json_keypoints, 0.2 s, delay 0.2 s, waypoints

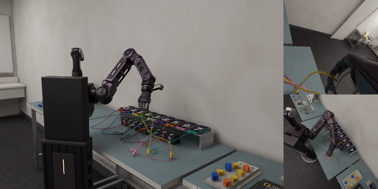R -65 -454 251, 0 0 -100, -100 8 0, 0, tips 14 36 91, 16 43 92, 6 38 53, -8 36 47, -18 35 43. Base. Camera -1318 -643 569, 97 17 -17, 17 -99 1
{"arm": {"points": [-65.5, -454.1, 371.3, -55.1, -454.6, 251.3, -75.0, -453.0, 251.2], "thumb": [13.7, 36.0, 91.1], "index": [15.9, 42.7, 91.9], "middle": [5.8, 37.5, 53.0], "ring": [-8.4, 36.2, 46.8], "little": [-18.3, 35.2, 42.9]}, "base": [0.0, 0.0, 0.000]}

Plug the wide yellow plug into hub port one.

{"arm": {"points": [-65.0, -454.1, 388.8, -54.5, -454.7, 268.8, -74.8, -452.9, 268.8], "thumb": [17.0, 52.2, 79.7], "index": [19.1, 27.1, 79.5], "middle": [5.8, 37.3, 53.5], "ring": [-7.9, 35.0, 47.9], "little": [-17.9, 34.4, 43.6]}, "base": [-0.2, 0.4, 0.000]}
